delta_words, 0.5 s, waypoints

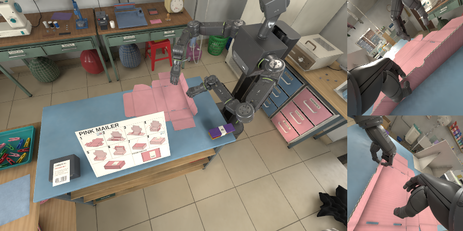R 68 848 841, -3 100 2, -12 2 -99, 53, tips 12 7 104, 17 72 106, 4 72 105, -11 72 102, -23 74 92. L 166 906 745, -24 97 -4, 96 24 16, 0, tips 15 -30 91, 16 -41 91, 6 -38 52, -8 -35 47, -18 -35 43. Base. Camera 1777, 5 84 54, 100 -6 0

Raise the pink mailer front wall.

R right 30 down 11 away 76 cw 23 tipright 1 open 1t500500500i500501499m500500500r500501500l500499500 L right 10 down 1 away 20 ccw 3 open 1t504478484i505519482m500500500r500500500l501501501 B500500500
